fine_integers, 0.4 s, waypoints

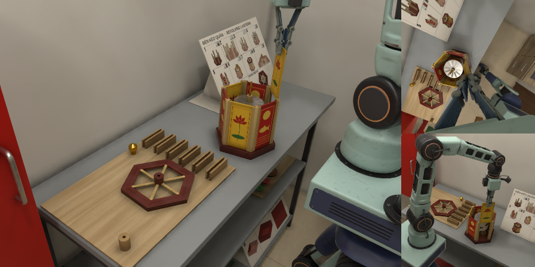R 372 -201 1150, 0 1 -100, -72 -69 0, 4. Base. Camera -48 745 1501, 50 -67 -55, -79 -61 4
37151,-20148,114976,-28851,12280,65,354,0,0,0

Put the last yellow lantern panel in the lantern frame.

37105,-20134,105047,-28826,12273,163,0,-19,-11,0
